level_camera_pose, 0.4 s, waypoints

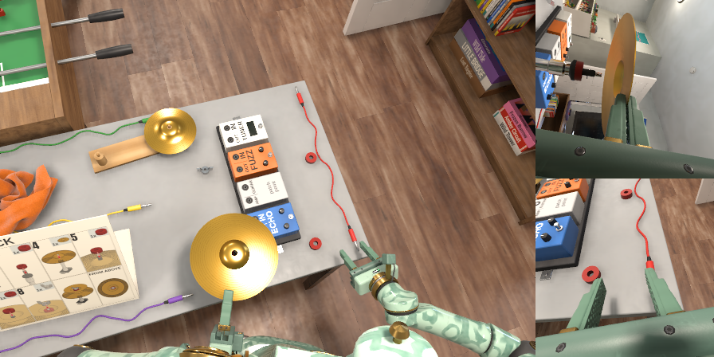R 325 1131 251, -32 57 75, 92 0 40, 50. L -2 1010 119, 10 -22 97, -5 -98 -21, 1. Base. Camera 1204, 8 93 37, 100 -8 0
R581783313468557575592500540050 L499753280510478597495402479001 B500500500

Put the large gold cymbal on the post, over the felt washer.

L500755282510476597495403477000
